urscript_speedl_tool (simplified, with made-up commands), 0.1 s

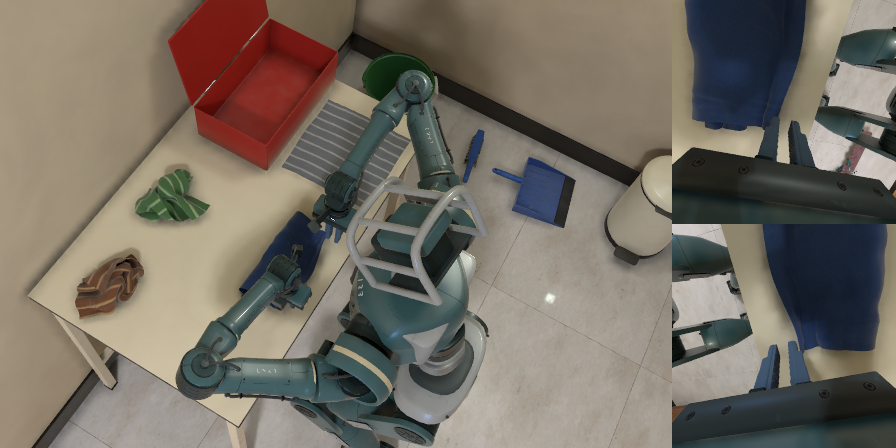R 112 1708 875, -1 99 -11, -88 4 48, 14. L 4 1711 693, 8 99 7, 86 -3 -50, 14. Base. Camera 1758, 6 88 47, 100 -7 0

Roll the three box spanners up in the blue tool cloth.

right: speedl(in_tool([0.006, -0.004, -0.037, 0.00, 0.00, 0.00]), a=5)
right: rq_move(223)
left: speedl(in_tool([0.006, 0.005, -0.038, 0.00, 0.00, 0.00]), a=5)
left: rq_move(222)
set_base([0.000, 0.000, 0.00])
